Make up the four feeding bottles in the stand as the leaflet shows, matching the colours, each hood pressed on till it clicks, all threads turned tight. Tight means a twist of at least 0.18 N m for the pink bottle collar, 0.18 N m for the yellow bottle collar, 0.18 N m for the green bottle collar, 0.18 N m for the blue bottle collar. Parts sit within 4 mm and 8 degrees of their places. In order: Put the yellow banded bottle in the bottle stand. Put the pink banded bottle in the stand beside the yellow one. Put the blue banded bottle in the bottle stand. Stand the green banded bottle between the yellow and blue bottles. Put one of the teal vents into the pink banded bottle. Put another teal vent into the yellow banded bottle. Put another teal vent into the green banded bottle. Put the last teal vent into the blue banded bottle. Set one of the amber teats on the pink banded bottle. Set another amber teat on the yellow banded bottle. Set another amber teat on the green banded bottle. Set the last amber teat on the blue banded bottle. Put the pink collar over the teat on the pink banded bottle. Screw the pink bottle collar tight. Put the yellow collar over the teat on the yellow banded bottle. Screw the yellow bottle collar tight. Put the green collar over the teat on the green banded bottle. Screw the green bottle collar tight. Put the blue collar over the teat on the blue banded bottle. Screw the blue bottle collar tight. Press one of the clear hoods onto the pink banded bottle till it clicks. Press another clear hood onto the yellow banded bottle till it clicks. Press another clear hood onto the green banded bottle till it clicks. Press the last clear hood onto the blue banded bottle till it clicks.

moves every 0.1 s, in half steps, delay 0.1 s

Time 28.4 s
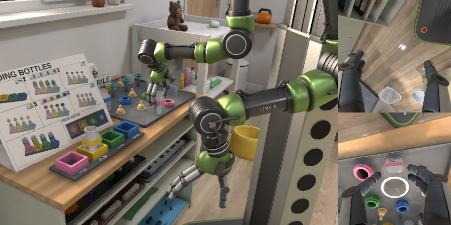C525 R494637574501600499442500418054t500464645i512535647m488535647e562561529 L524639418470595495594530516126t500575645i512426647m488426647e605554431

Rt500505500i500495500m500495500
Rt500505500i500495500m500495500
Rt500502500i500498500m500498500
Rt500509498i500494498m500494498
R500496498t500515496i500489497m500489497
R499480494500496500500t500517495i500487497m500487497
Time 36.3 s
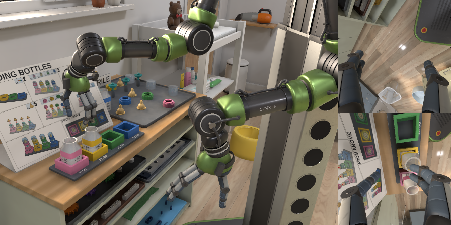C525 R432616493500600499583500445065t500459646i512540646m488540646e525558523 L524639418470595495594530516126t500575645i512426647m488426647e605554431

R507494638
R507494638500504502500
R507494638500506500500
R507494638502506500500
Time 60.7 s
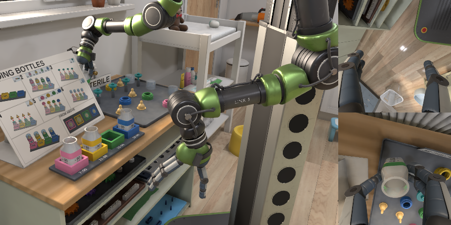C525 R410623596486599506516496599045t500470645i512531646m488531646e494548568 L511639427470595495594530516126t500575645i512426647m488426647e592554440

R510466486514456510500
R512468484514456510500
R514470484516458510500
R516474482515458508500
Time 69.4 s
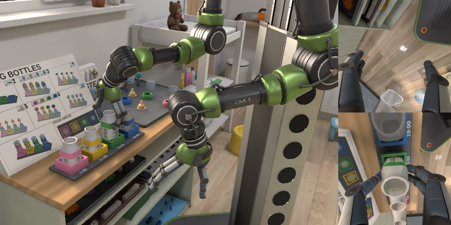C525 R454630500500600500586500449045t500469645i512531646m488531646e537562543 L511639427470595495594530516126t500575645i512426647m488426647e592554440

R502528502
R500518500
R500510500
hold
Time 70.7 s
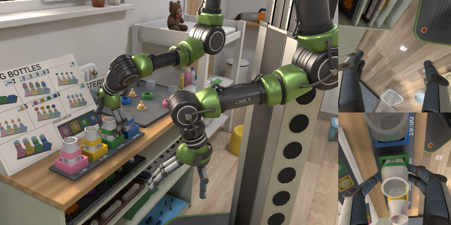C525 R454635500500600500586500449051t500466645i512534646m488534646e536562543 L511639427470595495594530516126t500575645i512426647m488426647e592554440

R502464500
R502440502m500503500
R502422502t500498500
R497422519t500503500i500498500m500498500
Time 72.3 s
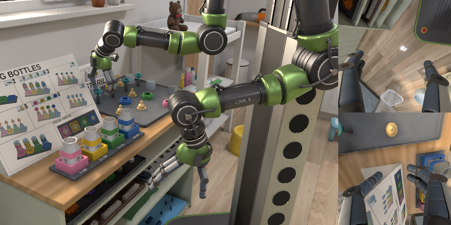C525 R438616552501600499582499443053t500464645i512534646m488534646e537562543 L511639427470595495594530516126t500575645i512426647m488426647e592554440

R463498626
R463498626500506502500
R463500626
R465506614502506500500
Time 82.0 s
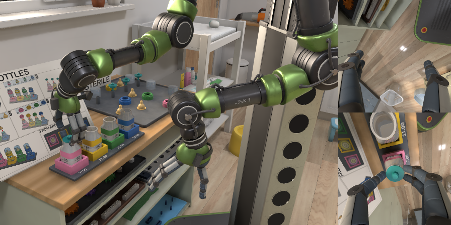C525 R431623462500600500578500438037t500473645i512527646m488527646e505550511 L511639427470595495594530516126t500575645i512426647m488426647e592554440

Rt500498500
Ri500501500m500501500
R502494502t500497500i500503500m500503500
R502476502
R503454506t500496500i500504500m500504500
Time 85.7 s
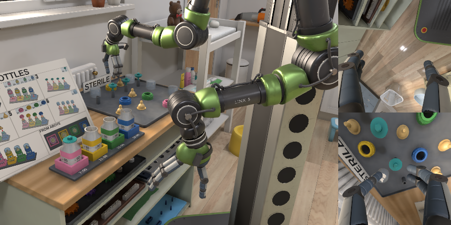C525 R439621612500600500564500423053t500464645i512535646m488534646e522560552 L511639427470595495594530516126t500575645i512426647m488426647e592554440

hold
hold
hold
hold
hold
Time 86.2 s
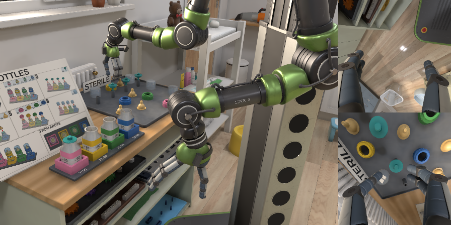C525 R439622612500600500564500423053t500464645i512535646m488534646e522560552 L511639427470595495594530516126t500575645i512426647m488426647e592554440

R502498498
R501498496
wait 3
R504518499
R506536497
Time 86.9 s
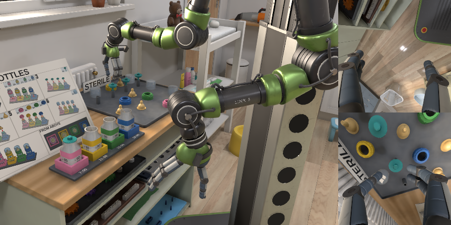C525 R439622612500600500564500423053t500464645i512535646m488534646e523560552 L511639427470595495594530516126t500575645i512426647m488426647e592554440

R506550497
R504548497t500504500i500496500m500496500
R502538500t500505500m500495500
R502526500i500495500
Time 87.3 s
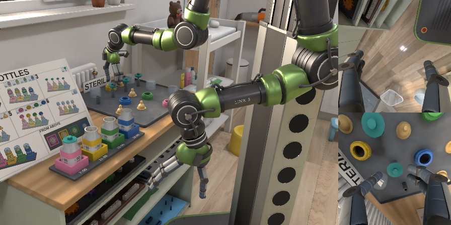C525 R439631612500600500564500423051t500466645i512533646m488533646e522560552 L511639427470595495594530516126t500575645i512426647m488426647e592554440

Rt500505500i500495500m500495500
Rt500505500i500496500m500495500
R502500500i500496500
Rt500502500i500499500m500499500
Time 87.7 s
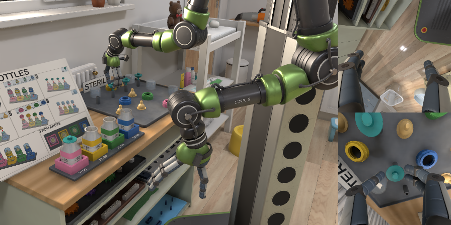C525 R439633612500600500564500423039t500472645i512528646m488527646e522560553 L511639427470595495594530516126t500575645i512426647m488426647e592554440

Rt500505499i500496500m500496500
Rt500508498i500494499m500494499
Rt500505499i500496499m500496499
R502496498i500496499m500496499
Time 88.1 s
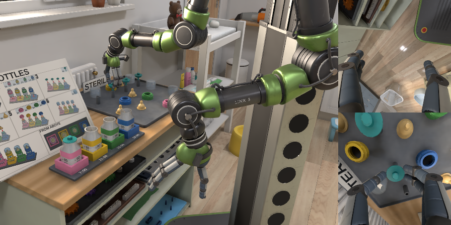C525 R439633612500600500564500423034t500475645i512526646m488526647e522560553 L511639427470595495594530516126t500575645i512426647m488426647e592554440

R502478498t500504499m500495499
R502456498t500505499i500496499
R502436500m500495499
R501426494
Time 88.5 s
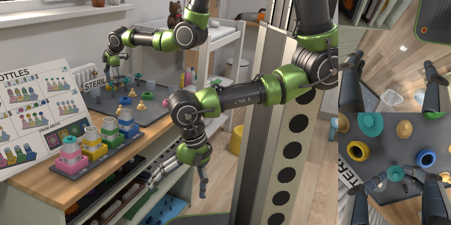C525 R439629612500600500564500423034t500474645i512525646m488525646e523560552 L511639427470595495594530516126t500575645i512426647m488426647e592554440

R502428467
R503438433
R504456398
R504468380t500506499m500495499
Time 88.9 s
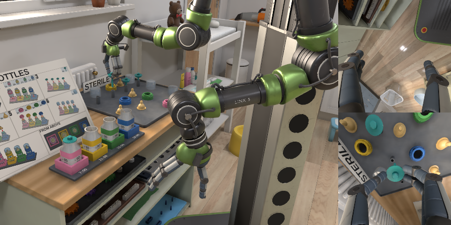C525 R439617605500600500564500423034t500475645i512525646m488525646e527561548 L511639427470595495594530516126t500575645i512426647m488426647e592554440

R504476370
R504478368
R504480366t500505499
R504482366t500503499i500497500m500496499
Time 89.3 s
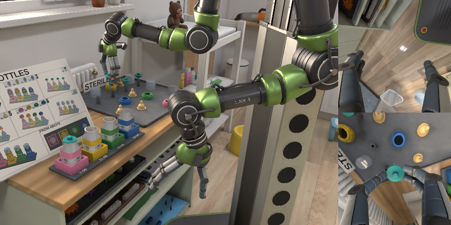C525 R440613583500600501564501423033t500475645i512525646m488525646e534562544 L511639427470595495594530516126t500575645i512426647m488426647e592554440

R504482366m500497499
R504482366t500502500i500498500
R504480368
R504480368
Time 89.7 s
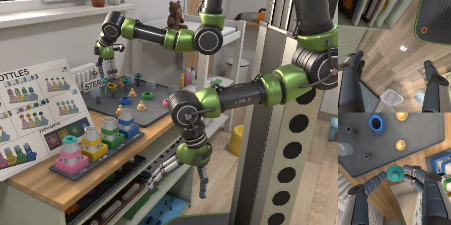C525 R440610560500600501564501423034t500474645i512525646m488525646e538562543 L511639427470595495594530516126t500575645i512426647m488426647e592554440

R504480368t500503499
R504480366t500502499i500499500m500498500
R504482366m500499500
R504482366
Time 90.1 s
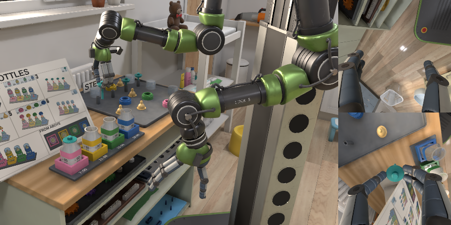C525 R441606537499600501564501423035t500474645i512525647m488525646e535562543 L511639427470595495594530516126t500575645i512426647m488426647e592554440

R502482367t500504499i500497499m500497499
R502480367t500505499i500496499m500495499
R504480366t500506499
R504480366498502498500i500496499
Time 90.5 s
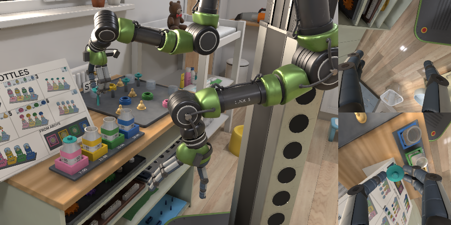C525 R441603513499600501564501423034t500474645i512525646m488525646e527561538 L511639427470595495594530516126t500575645i512426647m488426647e592554440

R504482366
R504486370t500504499m500496499
R505494386t500503499i500497499m500497499
R504506411t500502500i500498500m500498500
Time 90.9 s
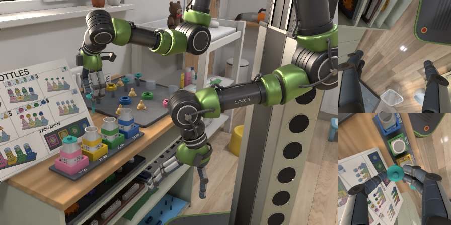C525 R442601490500600501564501423034t500475645i512525646m488525646e519559528 L511639427470595495594530516126t500575645i512426647m488426647e592554440

R503518447t500501500i500499500
R503526475t500502500m500497500
R501522496
R502514502m500498500
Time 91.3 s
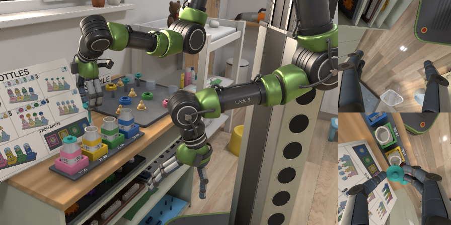C525 R442604481500600500564500423035t500474646i512525647m488526647e517558525 L511639427470595495594530516126t500575645i512426647m488426647e592554440

Rt500502500
R502502502t500501500i500499500
hold
Rm500499500
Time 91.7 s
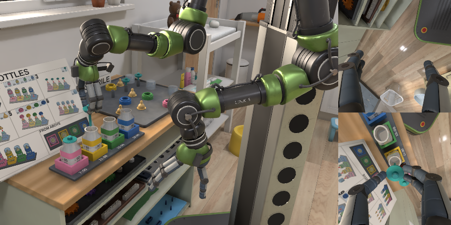C525 R442605481500600500564500423035t500473646i512526647m488526647e517558525 L511639427470595495594530516126t500575645i512426647m488426647e592554440

hold
hold
Rm500499499
Ri500500499
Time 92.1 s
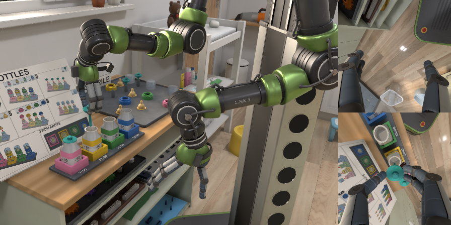C525 R442605481500600500564500423036t500473646i512526647m488526647e517558525 L511639427470595495594530516126t500575645i512426647m488426647e592554440

R503500504
hold
Ri500499500m500498500
Rt500504499i500497500m500496500
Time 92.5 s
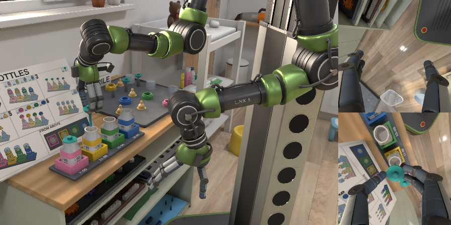C525 R442606481500600500564500423036t500473646i512526646m488526646e517558525 L511639427470595495594530516126t500575645i512426647m488426647e592554440

Rt500505498i500496500m500495499
hold
R502506502t500503499i500497500m500497499
R502518502t500502500i500498500
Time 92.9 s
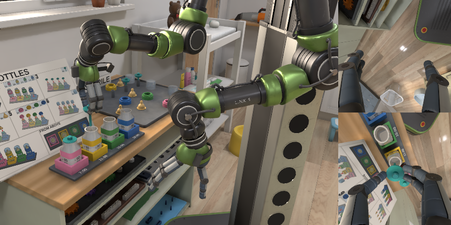C525 R442606481500600500564500423034t500474645i512525647m488525647e517558525 L511639427470595495594530516126t500575645i512426647m488426647e592554440

R504536501500500502500
R502550502
R502558502t500502500m500498500
R502558502i500499500m500499500
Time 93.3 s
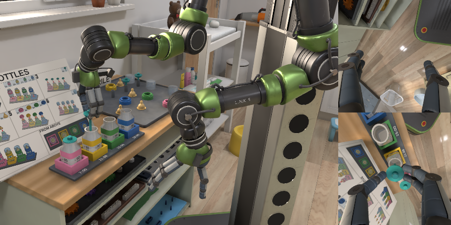C525 R442612481500600500564500423035t500474646i512525647m488525646e517558526 L511639427470595495594530516126t500575645i512426647m488426647e592554440

R502550502
R502540502t500502500
R502526502
R502516502
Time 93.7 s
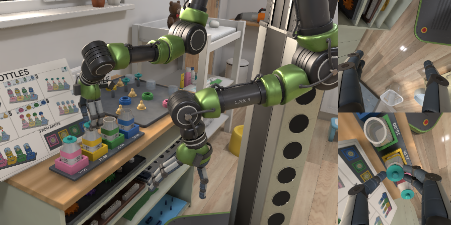C525 R442621481500600500564500423035t500474646i512526647m488526647e517558525 L511639427470595495594530516126t500575645i512426647m488426647e592554440

R500508500t500501499
hold
hold
hold
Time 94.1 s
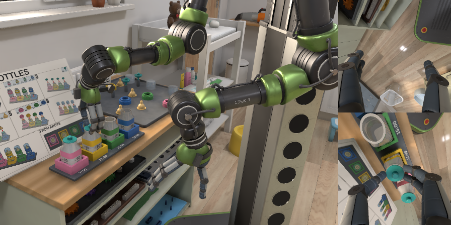C525 R442623481500600500564500423036t500473645i512526647m488526647e517558525 L511639427470595495594530516126t500575645i512426647m488426647e592554440

Rt500502500
Rt500503499i500498499m500498499
Rt500502500i500499500m500499500
Rt500499500i500500501m500500501
Rt500498500i500502500m500502500
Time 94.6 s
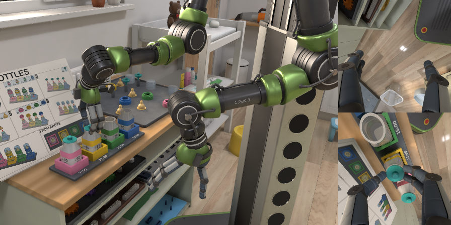C525 R442623481500600500564500423036t500473645i512526647m488526647e517558525 L511639427470595495594530516126t500575645i512426647m488426647e592554440

Rt500497500i500503500m500503500
Rt500497500
Rt500498500
R502498502i500502500
Ri500501500
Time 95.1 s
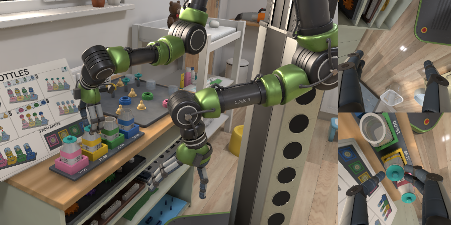C525 R442623481500600500564500423042t500470645i512529647m488529647e517558525 L511639427470595495594530516126t500575645i512426647m488426647e592554440

R502486502t500498500i500502500m500502500
R502464502
R503450520t500495500i500505500m500505500
R505450552500502500500
R508464586500504500500t500496500
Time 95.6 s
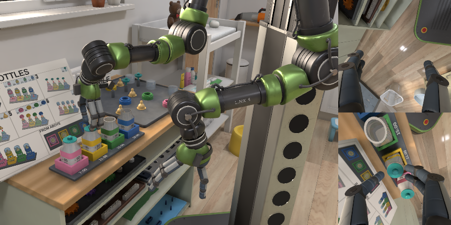C525 R442617483499600500564500423048t500467645i512532647m488532647e519559528 L511639427470595495594530516126t500575645i512426647m488426647e592554440

R512480613
R511492626500504500500
R510498632500504500500
R510502632500506500500
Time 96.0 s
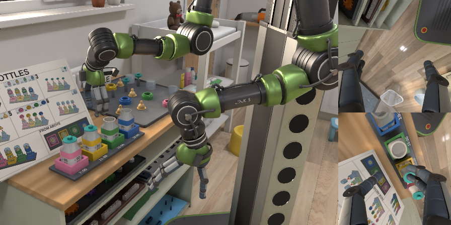C525 R444614502500600500562500421053t500464645i512534647m488534647e528561537 L511639427470595495594530516126t500575645i512426647m488426647e592554440

R510502632502506500500
R510502630502506500500
R510502630
R512502632502504502500
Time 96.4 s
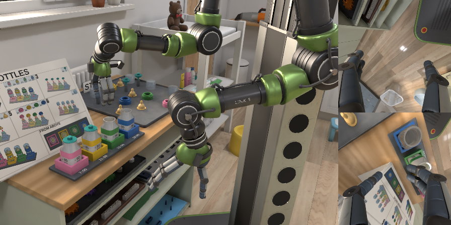C525 R445614525500600499559499419053t500464645i512534647m488534647e536562543 L511639427470595495594530516126t500575645i512426647m488426647e592554440

R512502632502506502500
R510502632
R510502630502506502500
R510502630
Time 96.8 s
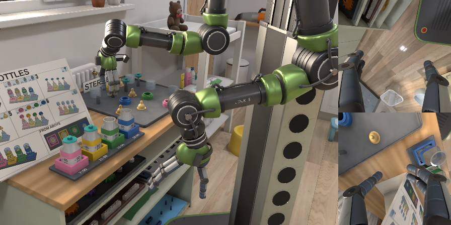C525 R446614548500600499557500418053t500464645i512534647m488534647e543561543 L511639427470595495594530516126t500575645i512426647m488426647e592554440

R510502630502506500500
R510502632
R508502632500506500500
R508502632
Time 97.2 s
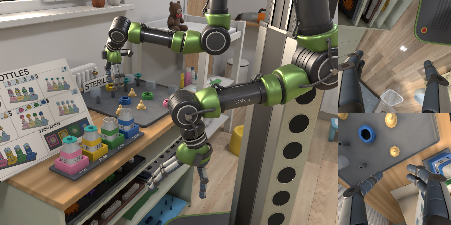C525 R448615570500600499554499416053t500464645i512534647m488534647e542561542 L511639427470595495594530516126t500575645i512426647m488426647e592554440

R508500632502506502500
R510500630
R510500630502506502500
R510502632502506500500
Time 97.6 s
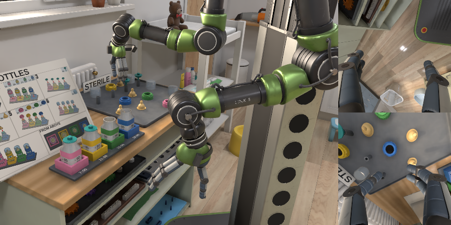C525 R450615593500600499552500414053t500464645i512534647m488534647e536562543 L511639427470595495594530516126t500575645i512426647m488426647e592554440

R508502632502506500500
R508502632502506500500
R510504630
R510508620502504500500
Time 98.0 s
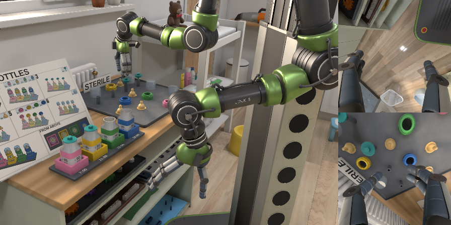C525 R451616616500600499549499413053t500464645i512534647m488534647e527561550 L511639427470595495594530516126t500575645i512426647m488426647e592554440

R510516600502504500500
R505522568
R503528536
R504526512
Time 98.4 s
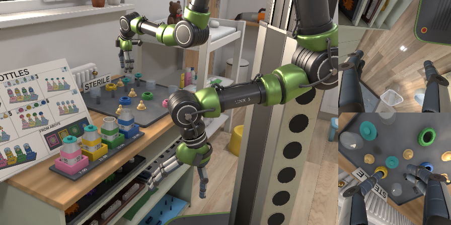C525 R452619633500600499547499412053t500464645i512534647m488534647e522559557 L511639427470595495594530516126t500575645i512426647m488426647e592554440

R502518500
R502510498
hold
hold
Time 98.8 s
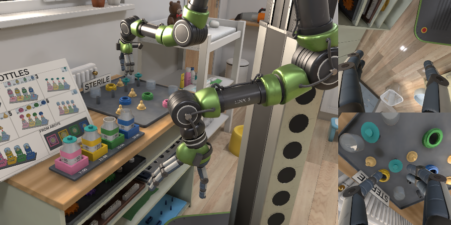C525 R452623633500600500547500412053t500464645i512534647m488534647e522559558 L511639427470595495594530516126t500575645i512426647m488426647e592554440

hold
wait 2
R501498496
hold
R501498496
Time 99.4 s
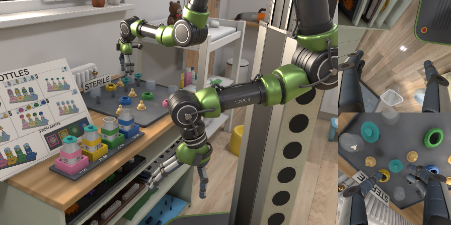C525 R452623633500600500547500412053t500464645i512534647m488534647e522559557 L511639427470595495594530516126t500575645i512426647m488426647e592554440

hold
hold
R504516499
R506534499
R506546499
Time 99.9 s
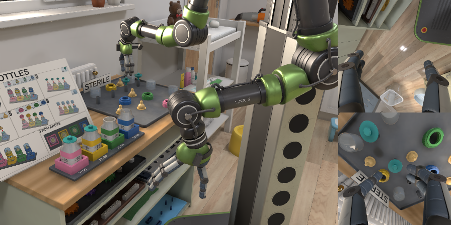C525 R452625633500600500547500412053t500464645i512534647m488534647e522559557 L511639427470595495594530516126t500575645i512426647m488426647e592554440

R502546498t500504500i500495500m500495500
R502536498t500505500i500494500
R502526498m500494500
Rt500505500i500494500m500494500
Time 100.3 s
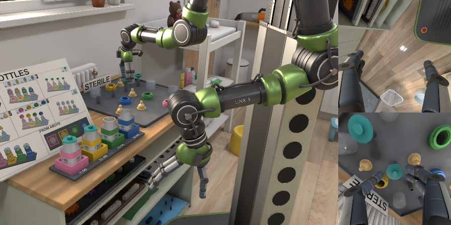C525 R453632633500600500547500412044t500468645i512530647m488530647e521559558 L511639427470595495594530516126t500575645i512426647m488426647e592554440

Rt500505500
Rt500501500i500498500m500498500
Rt500505499i500495499m500496499
Rt500502500i500499500m500499500
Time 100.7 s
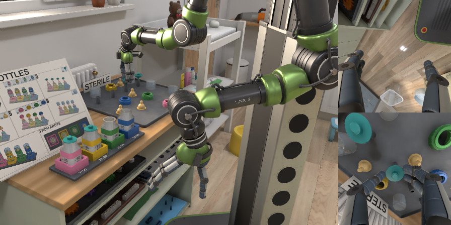C525 R453633633500600500547500412037t500472645i512526647m488526647e521559558 L511639427470595495594530516126t500575645i512426647m488426647e592554440

Rt500501500i500498500m500498500
Rt500504499i500496499m500496499
R502496500t500507498i500493498m500493498
R502478500t500506498i500495498m500495498
R502458500t500505499i500496499m500496499
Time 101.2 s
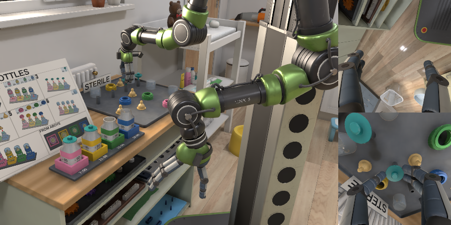C525 R453633633500600500547500412034t500473645i512524647m488524646e521559558 L511639427470595495594530516126t500575645i512426647m488426647e592554440

R500436500t500504499
R501426492
R501428465
R503438431
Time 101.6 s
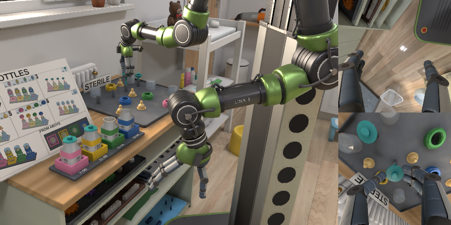C525 R453622632500600500547500412034t500473645i512524646m488524646e523560556 L511639427470595495594530516126t500575645i512426647m488426647e592554440

R502454399500498500500
R503466376
R504476366498496500500
R504478364
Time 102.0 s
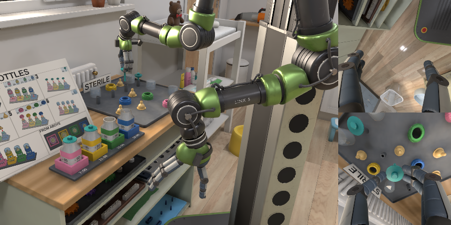C525 R453615615500600501548501412034t500473645i512524646m488524646e532562546 L511639427470595495594530516126t500575645i512426647m488426647e592554440

R502480367498496500500
R502480367
R502482365
R502482365498498500500
